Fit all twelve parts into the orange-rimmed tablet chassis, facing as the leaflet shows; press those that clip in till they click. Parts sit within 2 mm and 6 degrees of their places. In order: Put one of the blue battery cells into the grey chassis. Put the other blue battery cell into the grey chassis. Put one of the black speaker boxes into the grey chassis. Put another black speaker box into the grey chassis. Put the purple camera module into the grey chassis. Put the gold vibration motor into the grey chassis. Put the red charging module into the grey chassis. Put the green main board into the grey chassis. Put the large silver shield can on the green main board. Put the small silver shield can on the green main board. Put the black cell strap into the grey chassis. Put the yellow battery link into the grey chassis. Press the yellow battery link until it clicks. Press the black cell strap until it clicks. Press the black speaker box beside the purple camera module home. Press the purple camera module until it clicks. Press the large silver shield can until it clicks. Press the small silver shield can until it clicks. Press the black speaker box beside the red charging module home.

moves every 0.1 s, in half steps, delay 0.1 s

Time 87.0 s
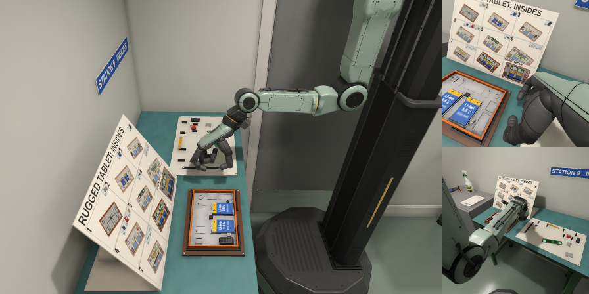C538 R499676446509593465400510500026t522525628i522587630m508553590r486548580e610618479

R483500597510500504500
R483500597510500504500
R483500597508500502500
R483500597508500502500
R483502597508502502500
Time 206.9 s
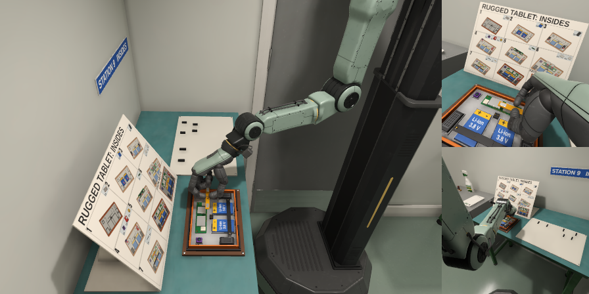C538 R495680412500592460400499499000t522542629i525568630m508554575r486551567e603618477

R513524456
R507524478
R502520492
R500512498
R500506500
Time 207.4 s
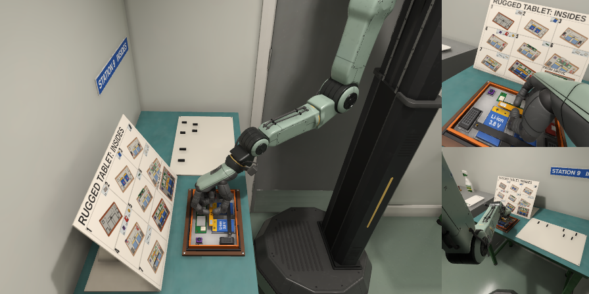C538 R498686404500592460400499499000t522542629i525568630m508554575r486551567e600617475

hold
hold
hold
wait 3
R502500500500502502500
R502500502
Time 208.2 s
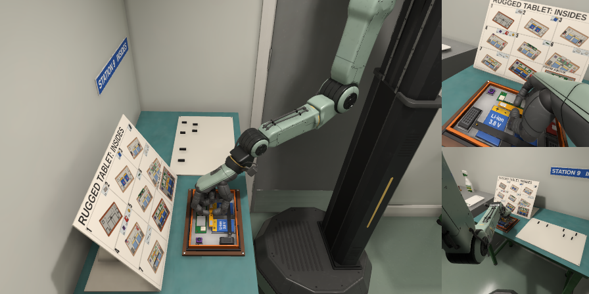C538 R498687404499592460400499500000t522542629i525568630m508554575r486551567e600617475

R502504502500502500500
R500508500
R500508500
R500504500
R500502500
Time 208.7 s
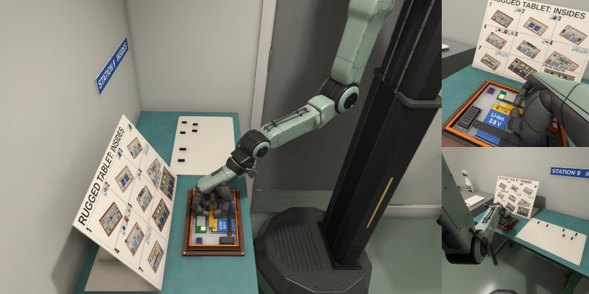C538 R498688404499592460400499501000t523542629i525568631m508554575r486551567e600617475

R500502500
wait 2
Rt500503498i500498499
Rt500501500i500499500
Rt500499500i500501500
hold
Rt500498500i500502500
Rt500497500i499505500m500499506r500498505
Rt500498500m500499507r500499506
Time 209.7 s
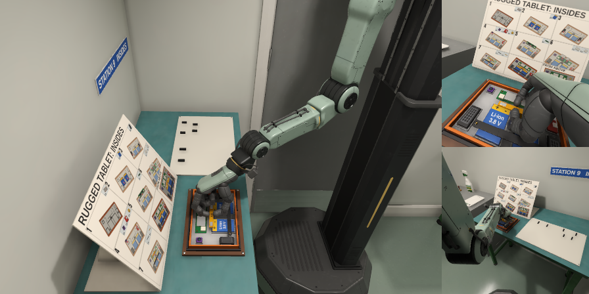C538 R498688404499592460400499501001t522541629i525569631m508554575r486551567e600617475

Rm500500507r500499506
Rm500500507r500499506
Rm500499506r500499505
R500496500
R502488500
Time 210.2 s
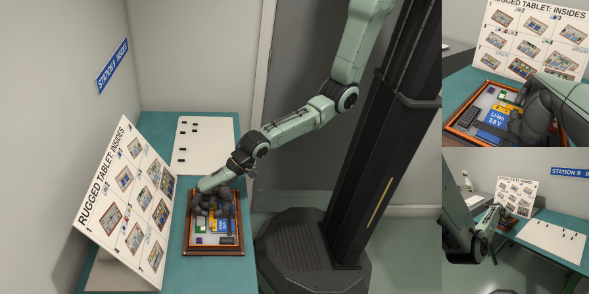C538 R498688404499592460400499501005t522539629i524573631m508553587r486549577e600617475

R504484500500496502500r500500501
R504482502502490508500m499500501
R506484502502484512500r500500501
R506486502501476516500
R506490502503470520500m500500501
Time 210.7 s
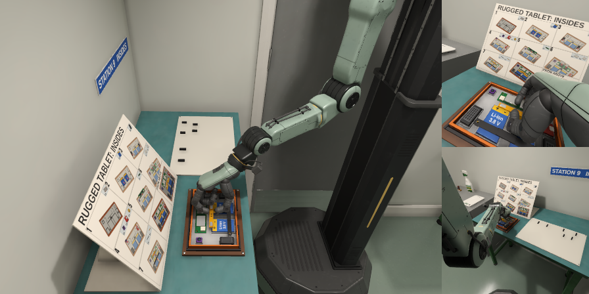C538 R499684404497592460400494494005t522539629i524574631m508552589r486549579e603618477

R508490502503470522500
R508490502501470520500
R506492502501472520500
R508494502503474520500
R508496502503474518500
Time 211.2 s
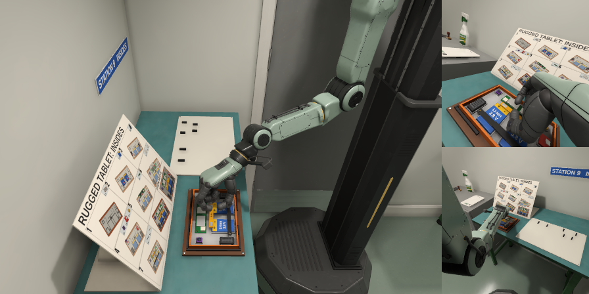C538 R500681405489592461409475466005t522539629i524574631m508552589r486549579e607618479

R508494502501472518500
R508494502501472518500
R510496502503472518500
R510496502503474518500
R510498502501476516500
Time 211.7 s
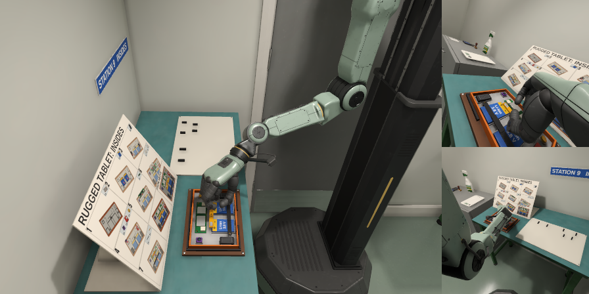C538 R503680405483590460426462444005t522539629i524574631m508552589r486549579e608618479

R508498502502480514500
R504496502502484510500
R504498500502488506500
R502500500500492504500
hold
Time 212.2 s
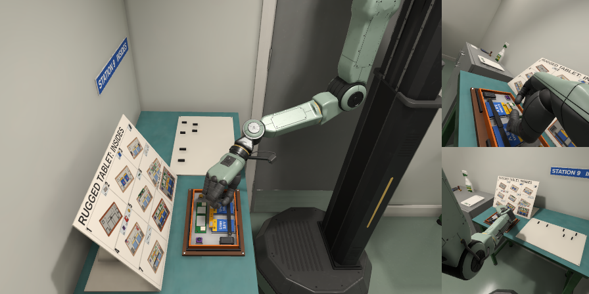C538 R504679406480589459442455432005t522539629i524574631m508552589r486549579e608618479

hold
R502500500
Rt508504502i500504502m500500503r500499501
Rt534520501i498533511m499505526r500498513
Rt552539490i500566506m497547558r498517547
